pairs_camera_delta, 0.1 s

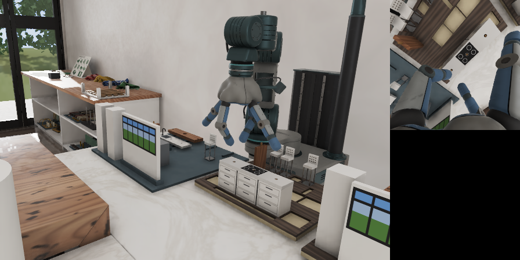R 107 21 804, -3 96 27, -79 15 -60, 25, tips 0 -23 156, 123 0 139, 0 22 156, -123 0 139. Base. Camera 404, 3 -96 -28

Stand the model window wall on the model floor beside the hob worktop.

position x=-11 y=-9 z=+8 rotation rx=+0.3 ry=+0.0 rz=+0.1 grip=-9 thumb thumb_x=+0 thumb_y=+5 thumb_z=-1 index index_x=-2 index_y=+0 index_z=+1 middle middle_x=+0 middle_y=-7 middle_z=-2 ring ring_x=+1 ring_y=+0 ring_z=+1 | base forward=+0 left=+0 turn_left=+0.0
